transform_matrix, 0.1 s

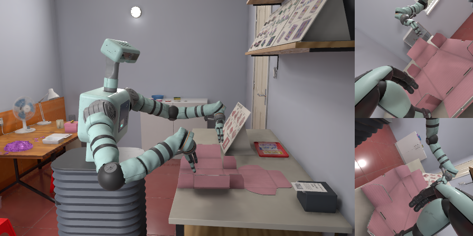R 441 -187 138, 30 19 -94, 1 98 20, 50, tips 13 1 105, 18 63 105, 4 64 105. L 585 170 142, 8 -21 -97, 1 98 -21, 41, tips 13 -11 105, 17 -64 105, 3 -64 105. Base. Camera 432 -1316 573, -5 98 -20, 100 5 -2
right matrix: -0.954 0.007 0.300 0.441 0.066 0.980 0.188 -0.187 -0.293 0.199 -0.935 0.138; gripper: 0.050; thumb: 0.013 0.001 0.105; index: 0.018 0.063 0.105; middle: 0.004 0.064 0.105
left matrix: -0.997 0.014 0.076 0.585 -0.002 0.977 -0.215 0.170 -0.077 -0.214 -0.974 0.142; gripper: 0.041; thumb: 0.013 -0.011 0.105; index: 0.017 -0.064 0.105; middle: 0.003 -0.064 0.105
base: 0.000 0.000 0.000

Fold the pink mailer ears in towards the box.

right matrix: -0.900 0.004 0.437 0.420 0.035 0.997 0.063 -0.149 -0.435 0.072 -0.897 0.124; gripper: 0.040; thumb: 0.013 0.012 0.105; index: 0.018 0.064 0.106; middle: 0.003 0.063 0.105
left matrix: -0.995 0.010 0.104 0.610 0.001 0.997 -0.083 0.133 -0.104 -0.082 -0.991 0.126; gripper: 0.036; thumb: 0.013 -0.011 0.104; index: 0.017 -0.063 0.105; middle: 0.003 -0.063 0.105
